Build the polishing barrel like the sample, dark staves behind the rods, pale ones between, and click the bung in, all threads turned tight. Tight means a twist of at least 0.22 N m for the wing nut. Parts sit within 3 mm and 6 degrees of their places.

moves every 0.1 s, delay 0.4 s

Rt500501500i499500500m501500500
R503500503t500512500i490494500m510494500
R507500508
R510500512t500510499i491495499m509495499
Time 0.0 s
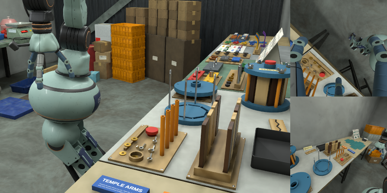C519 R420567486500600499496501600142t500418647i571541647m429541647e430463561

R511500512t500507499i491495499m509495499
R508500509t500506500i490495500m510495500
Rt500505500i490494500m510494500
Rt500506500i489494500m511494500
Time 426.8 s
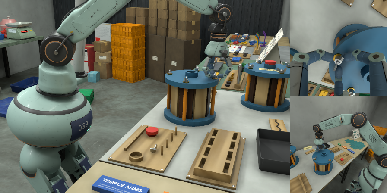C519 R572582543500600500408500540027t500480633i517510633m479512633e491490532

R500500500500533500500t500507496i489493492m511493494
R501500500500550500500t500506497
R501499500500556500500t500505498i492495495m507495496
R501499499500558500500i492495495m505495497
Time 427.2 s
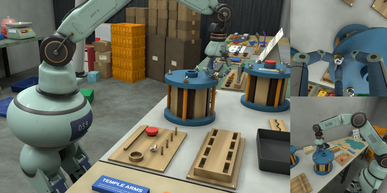C519 R572582543500600500411500545019t500483631i513508632m483510631e491490532

R501499499499558500500t500506498i491495495m504495498
R501500499499558500500i492495495m502495499
R502500499500558499500t500504498i494495496m501495499
R501500499500558499500t500502499i496496497m499496500
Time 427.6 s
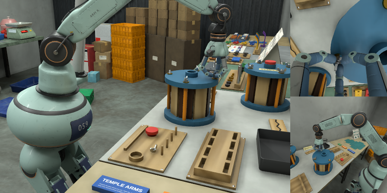C519 R572582543500600500468500595011t500486630i510506631m489509629e491490532

R501500498500557500500t500501499i497497498m497497501
R501501498500558500500t500501500i498498499m496498502
R500501498499558500500t500499500i499498499m496498501
R500501498500557500500i499499499m496499501
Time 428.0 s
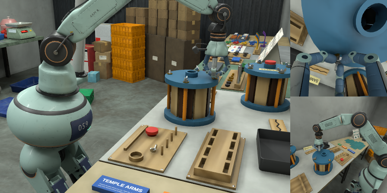C519 R572581543501600500550500587011t500486631i510506631m489510630e491489532

R500501498500558500500m496499501
R499500497500558500500t500499501i500500501m497499501
R499500498500558500500i499500500
R499501498500558500500t500500501i498499499m499498500
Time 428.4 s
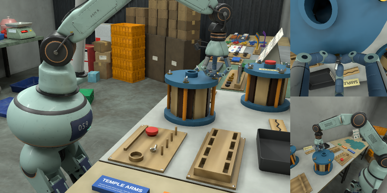C519 R572581543500600499595500530013t500485631i510506632m487510631e491490532

R499501499499558500500
R498501499499558500500
R498501500500558500500i499500500
R498500500500557500500m498499501
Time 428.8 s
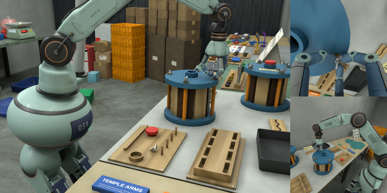C519 R573581543500600500579500439015t500484632i511506632m486511631e491490532

R499500500500558500500
R499501500499558500500
R499501501499558500500
R499501501500558500500m499499500
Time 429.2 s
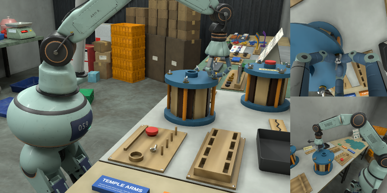C519 R572581543500600500517500402014t500485632i511506632m486510631e491490532

R499501501500558500500i501500500m500499500
R500500501499547500500t500498500i502501500m498501500
R500500501499524500500t500495500i504502500m496502500
R500501501500507500500t500491500i510506500m490504500
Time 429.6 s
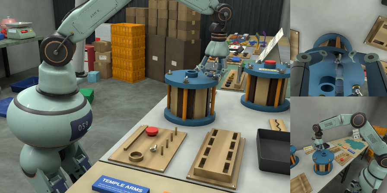C519 R572581543500600500429500429015t500485632i511506632m486511632e491490532

Rt500492500m488503501
Rm489502501
Ri503503501m496499501
Rm502498500
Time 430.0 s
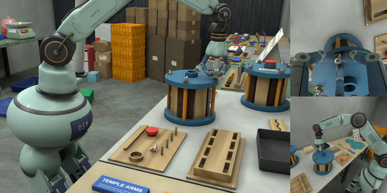C519 R572581543500600500406500465020t500481632i514507632m485513631e491490532

Rm504498500
R500500500500491500500
R500500500500469500500m502499500
R500500500500451500500
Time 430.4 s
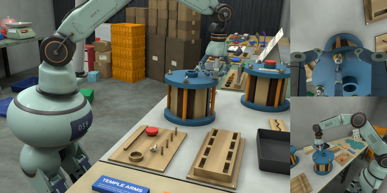C519 R572582543500600500406500466037t500475632i522513633m475514633e491490532

R500501500500443500500
R500501500501442500500
R500500500501443500500
R500500500500443500500
